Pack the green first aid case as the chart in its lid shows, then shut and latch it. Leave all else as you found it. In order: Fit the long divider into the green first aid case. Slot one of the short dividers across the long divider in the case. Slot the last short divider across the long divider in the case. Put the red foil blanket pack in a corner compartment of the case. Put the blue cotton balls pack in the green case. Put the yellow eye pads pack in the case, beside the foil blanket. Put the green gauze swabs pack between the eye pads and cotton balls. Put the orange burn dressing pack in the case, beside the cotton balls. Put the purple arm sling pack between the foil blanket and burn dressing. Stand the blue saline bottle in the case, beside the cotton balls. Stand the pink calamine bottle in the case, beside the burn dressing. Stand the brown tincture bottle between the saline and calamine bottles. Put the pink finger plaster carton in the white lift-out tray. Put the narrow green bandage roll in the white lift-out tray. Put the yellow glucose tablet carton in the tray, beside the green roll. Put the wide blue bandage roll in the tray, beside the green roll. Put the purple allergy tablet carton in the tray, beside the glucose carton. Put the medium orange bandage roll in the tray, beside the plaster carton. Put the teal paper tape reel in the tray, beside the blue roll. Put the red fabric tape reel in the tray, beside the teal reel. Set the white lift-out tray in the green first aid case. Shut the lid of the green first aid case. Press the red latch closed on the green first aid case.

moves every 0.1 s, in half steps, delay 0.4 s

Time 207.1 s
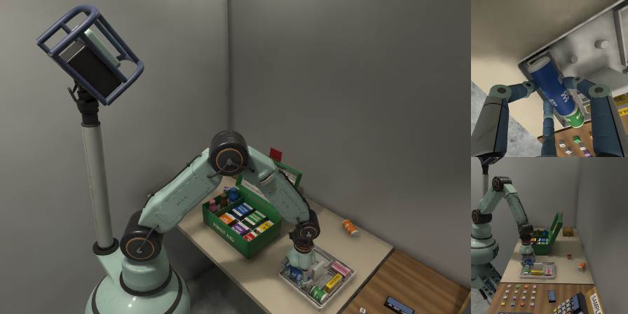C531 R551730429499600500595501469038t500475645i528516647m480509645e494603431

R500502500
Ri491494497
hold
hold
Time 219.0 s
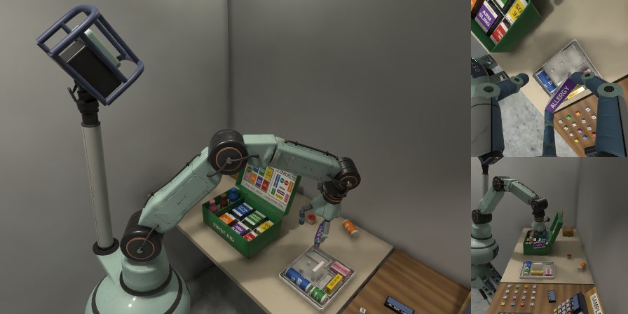C531 R569689439480597514583524450079t500454647i542523647m458523647e499608428

R500578500502514501500
R500560500i474496495
R500534500m527496495
R500512500i473496495m527496494
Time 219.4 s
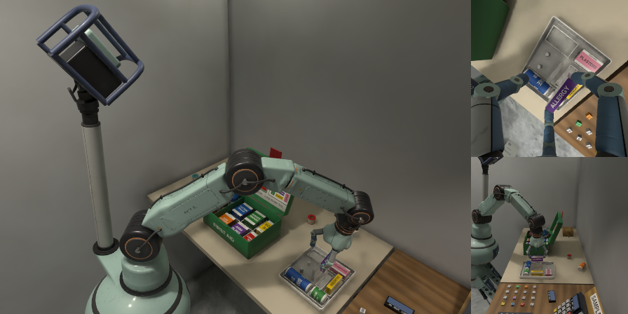C531 R573711434479596520568529432079t500454647i542523647m458523647e507618425

hold
Rm528496494
Ri472496494
hold
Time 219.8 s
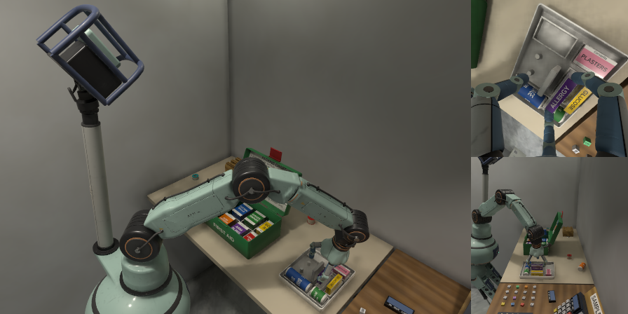C531 R573722433480596521565530430078t500454647i542523647m458523647e509622425

Ri471496494m529496494
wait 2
R500504500i470495493m530496493
R501508498498498499500
R501512498i469495493
R500516500m531496493
R500518500
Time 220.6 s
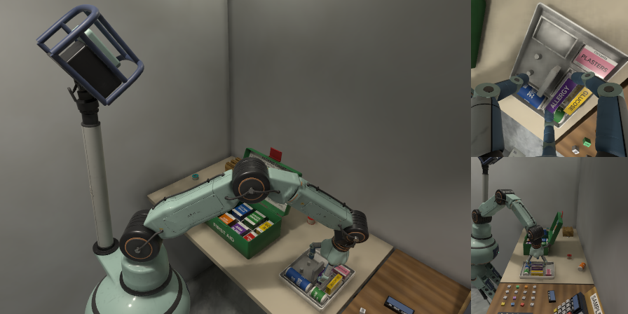C531 R573722433480596521565529430078t500454647i542523647m458523647e509622425

R502518501i468495493
Ri468495492m532495492
R500504500
Ri467495492
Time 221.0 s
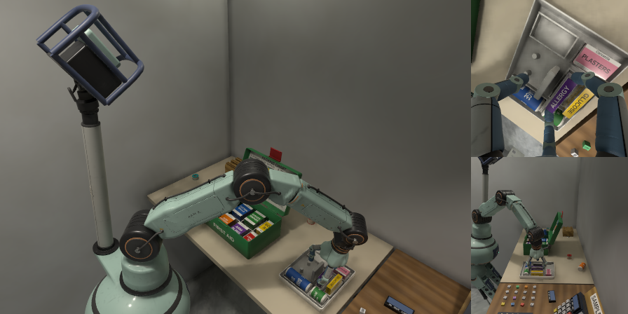C531 R573725433480596520566528430078t500454647i542523647m458523647e510623425

Rm533495492
hold
Ri466495492
Ri466495491m533495491
Rm534495491
Rt500493500i471498494m529498494
Rt500489500i475501496m524501496
Ri476502496m523502496
Ri478503496m522502496
Ri479502497m521502497
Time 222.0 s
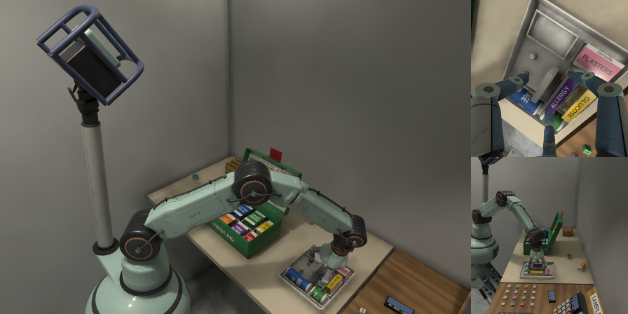C531 R573727433480596521566528430078t500454647i542523647m459523647e510624425

Ri480501497m519501497
Ri482500497m518500497
Rm517500498
Ri484500498m516500498
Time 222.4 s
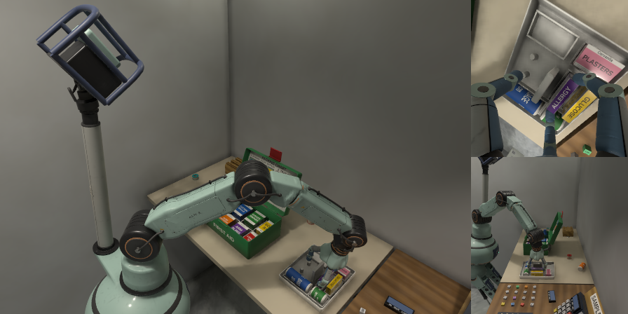C531 R573727433480596521566528430089t500444647i542528647m458527647e510624425

Ri485500498m515500498
Ri486499498m514499498
Ri487499499m513499499
Ri488499499m512499499
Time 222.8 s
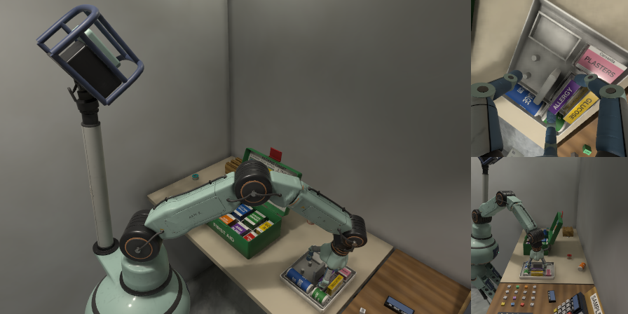C531 R573727433480596521566529430090t500444647i542530647m458529647e510624425

Ri489499499m511499499
Ri490499499m510499499
Ri491499499m509499499
Ri492499499m507499500
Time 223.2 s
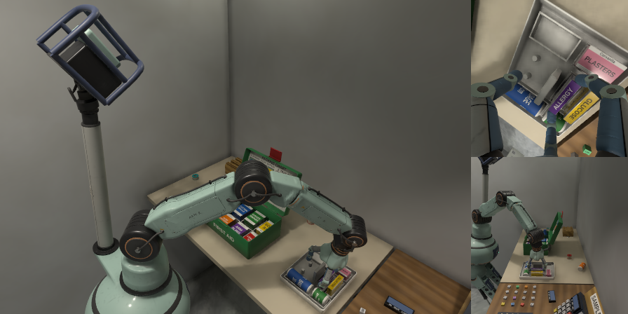C531 R573727433480596521566528430091t500444647i542530647m457530646e510624425

Ri493499500
Ri494498500m506498500
Ri495498500m505498500
Ri496498500m504498500
Ri498498500m503498500
Ri499498500m502497500
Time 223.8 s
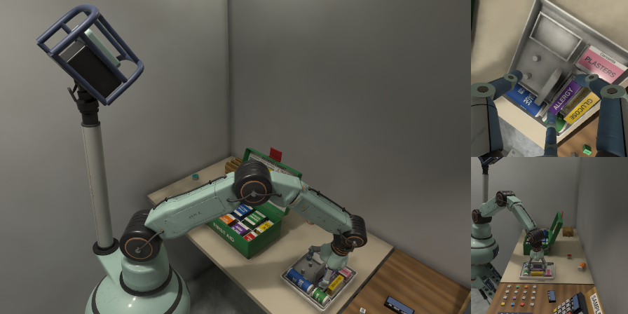C531 R573727433480596521566528430092t500444647i543531646m456530647e510624425

Ri500498500m501497500
Ri501498500m500498500
Ri501498500m499499500
Ri502499500m499500500
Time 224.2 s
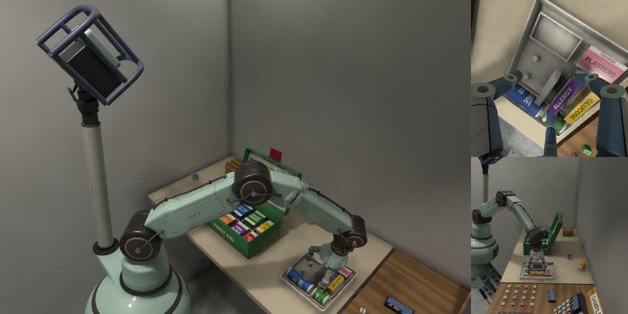C531 R573727433480596521566528430092t500444647i544529647m456529647e510624425

Ri502500500m498501500
Ri503501500m497502500
Ri503502500m497502500
Rm497501500
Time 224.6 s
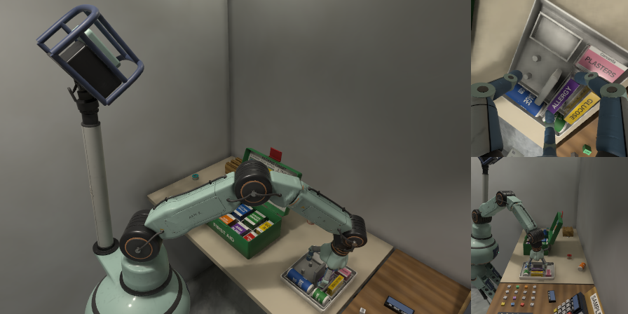C531 R573727433480596521566528430092t500444647i545527647m455527647e510624425

hold
hold
hold
R501476498
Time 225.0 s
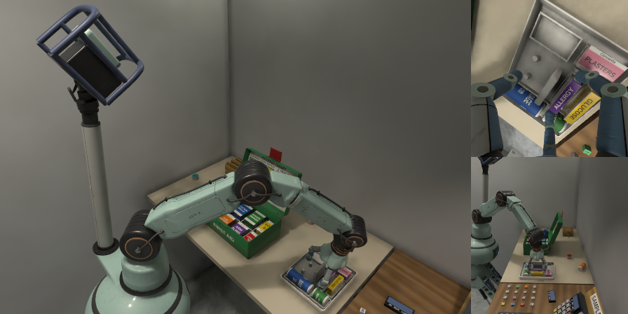C531 R573727433480596520566528430097t500444647i548528647m452528647e510624425

R504452495
R504444495
R501452498
R500472500
hold
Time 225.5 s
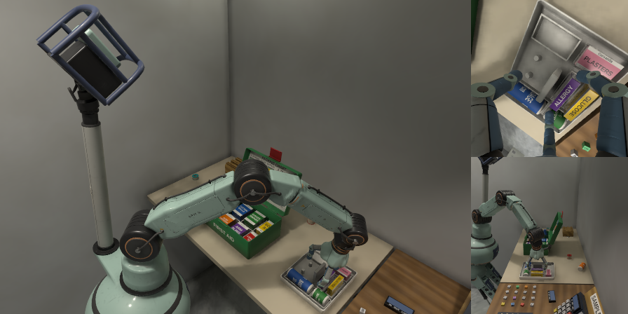C531 R574722433480596520566528430097t500443647i549528647m451528647e509622425

R500500500
hold
B501500500
B509496500
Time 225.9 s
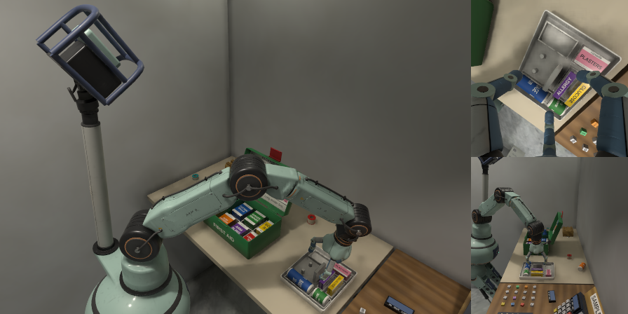C531 R574715433480596520566528430097t500443647i549528647m451528647e507619424

B522489500
B534483500
B538481500
B533483500
B520489500
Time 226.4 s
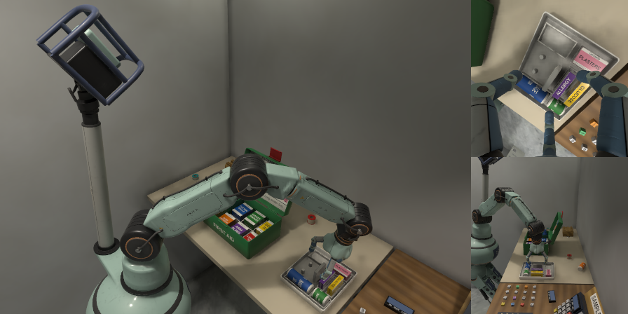C531 R576714433481596521566528430097t500443647i549528647m451528647e508619425

hold
hold
hold
hold
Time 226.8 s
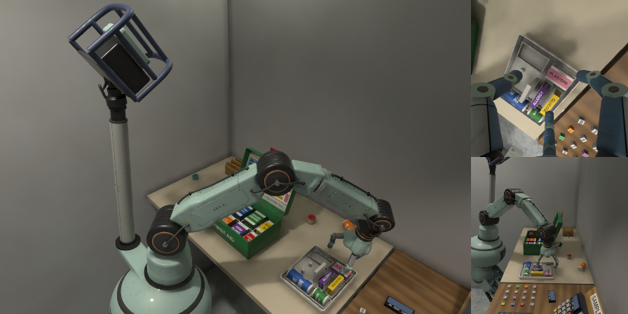C531 R594716438480596520565529430097t500443647i549528647m451528647e527619430

hold
hold
hold
R504500514502486494500t500505500i496498500m504498500
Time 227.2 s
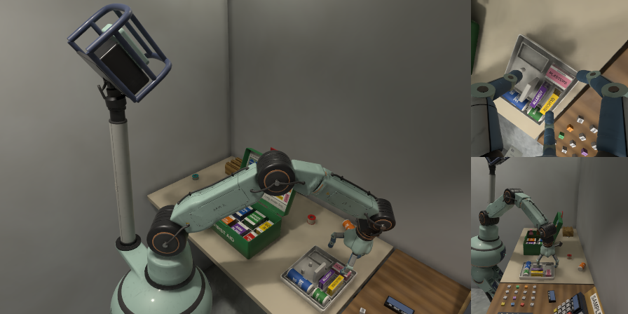C531 R593715438480596521566528430097t500443647i549528647m451528647e526619430

R510502529504470488500t500513500i490494500m510494500
R515504545504454482500t500512500i490494500m510494500
R519506556505442478500t500510500i491494500m509495500
R523506564504434475500t500503499i495497499m505497499
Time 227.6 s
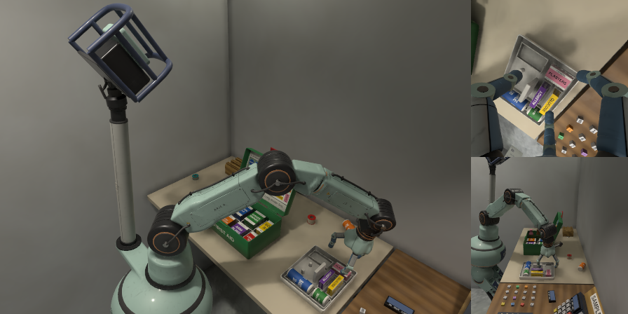C531 R594715439481596520569528433096t500444647i548528647m451528647e526619430

R526506567503428474500t500502500i497498500m503498500
R526506570501426476500t500503499i496498499m504498499
R524506570501426476500t500500501i500500501m501500500
R524508570499426476500
